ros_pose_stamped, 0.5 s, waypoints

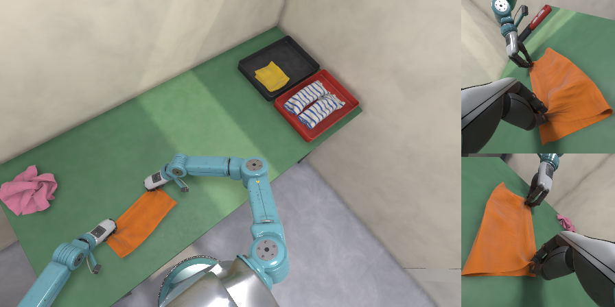R 516 -144 826, 7 2 -100, 40 92 4, 0, tips 16 43 124, 21 57 125, 4 49 126. L 472 87 826, 8 -1 -100, -35 94 -4, 0, tips 14 -36 125, 23 -48 125, 3 -46 125. Base. Camera 169 -84 1939, 23 -34 -91, -63 -76 13
right_pose: {position: {x: 0.5161, y: -0.1436, z: 0.8256}, orientation: {x: 0.203, y: 0.979, z: 0.015, w: 0.033}}
right_gripper: {position: 0.0000}
right_thumb: {thumb_x: 0.0160, thumb_y: 0.0428, thumb_z: 0.1240}
right_index: {index_x: 0.0212, index_y: 0.0567, index_z: 0.1251}
right_middle: {middle_x: 0.0038, middle_y: 0.0493, middle_z: 0.1262}
left_pose: {position: {x: 0.4718, y: 0.0873, z: 0.8255}, orientation: {x: -0.179, y: 0.983, z: -0.014, w: 0.037}}
left_gripper: {position: 0.0000}
left_thumb: {thumb_x: 0.0145, thumb_y: -0.0364, thumb_z: 0.1247}
left_index: {index_x: 0.0226, index_y: -0.0483, index_z: 0.1249}
left_middle: {middle_x: 0.0033, middle_y: -0.0461, middle_z: 0.1252}
base: {forward: 0.0000, left: 0.0000, turn_left: 0.000}

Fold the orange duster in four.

right_pose: {position: {x: 0.5168, y: -0.1452, z: 0.8252}, orientation: {x: 0.203, y: 0.978, z: 0.015, w: 0.033}}
right_thumb: {thumb_x: 0.0160, thumb_y: 0.0533, thumb_z: 0.1201}
right_index: {index_x: 0.0205, index_y: 0.0509, index_z: 0.1229}
right_middle: {middle_x: 0.0048, middle_y: 0.0443, middle_z: 0.1227}
left_pose: {position: {x: 0.4717, y: 0.0869, z: 0.8245}, orientation: {x: -0.179, y: 0.983, z: -0.014, w: 0.037}}
left_thumb: {thumb_x: 0.0165, thumb_y: -0.0517, thumb_z: 0.1191}
left_index: {index_x: 0.0204, index_y: -0.0395, index_z: 0.1210}
left_middle: {middle_x: 0.0047, middle_y: -0.0424, middle_z: 0.1222}
base: {forward: 0.0002, left: 0.0000, turn_left: 0.000}
